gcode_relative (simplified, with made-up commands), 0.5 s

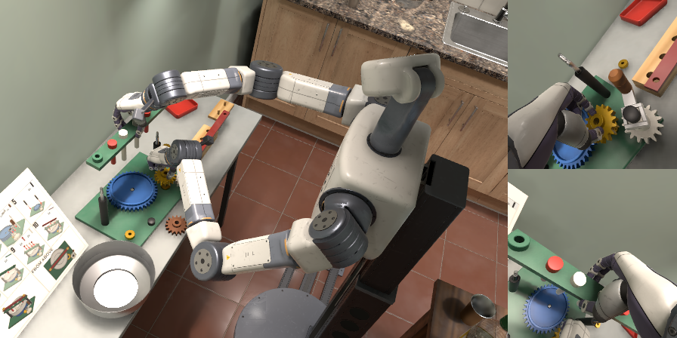R 679 47 307, 3 -1 -100, 100 -6 3, 35, tips 16 21 124, 24 72 125, 8 72 125, -10 43 56, -22 42 51. L 607 -30 91, 0 0 -100, -92 40 0, 12, tips 15 -28 124, 16 -65 125, 6 -45 63, -10 -43 56, -22 -42 51. Base. Camera 154 828 1227, 14 -66 -74, -91 -38 17

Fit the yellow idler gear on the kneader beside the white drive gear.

T1 G91 G1 X0.0 Y0.0 Z0.0 A0.0 B0.0 C0.0 S20.4
T2 G91 G1 X-1.2 Y0.6 Z-4.2 A0.0 B0.1 C-1.0 S0.0
